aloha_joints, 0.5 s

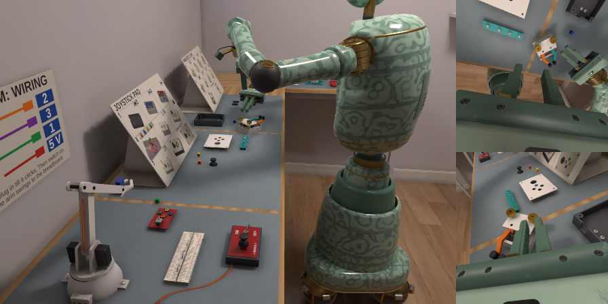R joints 70 13 -78 67 -67 52 -91, 528 114 881, -9 92 -39, 99 11 1, 12. L joints 86 59 -58 111 -124 122 40, 461 253 1032, 2 -25 -97, 48 -84 23, 33. Torso joints 282. Base. Camera -161 1438 1372, 46 -78 -43, -86 -50 -1
[1.498, 1.023, -1.020, 1.944, -2.158, 2.130, 0.696, 0.30, 1.226, 0.234, -1.368, 1.167, -1.164, 0.903, -1.594, 0.10, 0.282, 0.000, 0.000, 0.000]

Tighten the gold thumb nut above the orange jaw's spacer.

[1.307, 1.009, -0.958, 2.066, -2.249, 2.110, 1.145, 0.30, 1.225, 0.233, -1.368, 1.167, -1.164, 0.902, -1.594, 0.10, 0.282, 0.000, 0.000, 0.000]
